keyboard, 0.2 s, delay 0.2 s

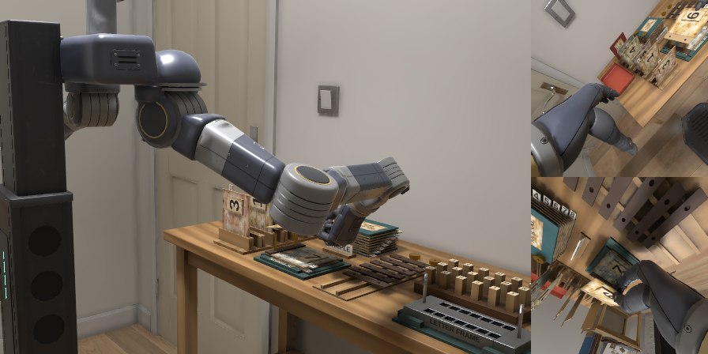R 134 340 1297, -64 12 76, 7 99 -10, 0, tips 16 42 123, 25 54 125, 9 54 125, -9 35 66, -21 41 52. L -266 184 1585, -10 99 -7, -92 -12 -37, 96, tips 15 12 123, 21 -106 124, 4 -106 125, -13 -107 122, -28 -104 102. Base. Camera 443, 0 18 98, 100 -2 0

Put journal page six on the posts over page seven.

R> f4 w1
